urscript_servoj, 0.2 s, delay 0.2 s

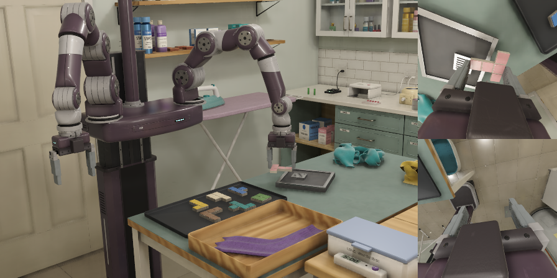R joints 43 19 25 104 0 32 -43, 323 -433 196, 0 0 -100, 0 -100 0, 94. L joints 23 39 31 91 2 19 -79, 412 336 69, 1 -1 -100, -81 -58 0, 76. Torso joints 829. Base. Camera 1657 -1014 656, -75 61 -25, 64 77 -4
servoj([0.7527, 0.3279, 0.4414, 1.8207, 0.0020, 0.5530, -0.7545]) # right
rq_move(0) # right
servoj([0.4046, 0.6720, 0.5482, 1.5931, 0.0324, 0.3243, -1.3826]) # left
rq_move(48) # left
set_torso([0.829])
set_base([0.000, 0.000, 0.0000])

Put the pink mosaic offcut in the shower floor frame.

servoj([0.7530, 0.3285, 0.4415, 1.8202, 0.0007, 0.5524, -0.7536]) # right
servoj([0.5754, 0.8042, 0.4789, 1.4249, 0.0156, 0.4260, -1.6833]) # left
rq_move(75) # left
set_base([0.000, 0.000, 0.0001])
